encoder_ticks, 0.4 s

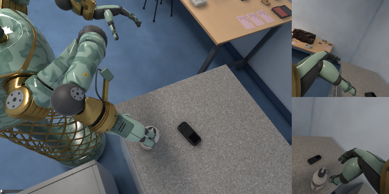R joints 110 -23 -122 133 -85 94 134, 309 -357 1104, 35 11 -93, 49 -87 8, 51, tips 13 8 105, 18 72 106, 3 71 105. L joints 139 27 65 133 40 55 5, 400 -44 1130, 35 -86 -38, -93 -38 0, 81, tips 13 10 103, 18 -89 104, 3 -89 105. Torso joints 671. Camera 233 -466 1535, 26 39 -88, 91 -42 9
3296,1785,665,3562,1078,3122,3578,51,13,8,105,18,72,106,3,71,105,3635,2355,2793,3560,2502,2676,2107,81,13,10,103,18,-89,104,3,-89,105,671

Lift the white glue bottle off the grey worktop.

3111,1784,644,3493,1180,3161,3561,52,13,7,105,18,72,106,3,71,105,3636,2356,2794,3560,2504,2675,2106,81,13,10,103,18,-89,104,3,-89,105,671
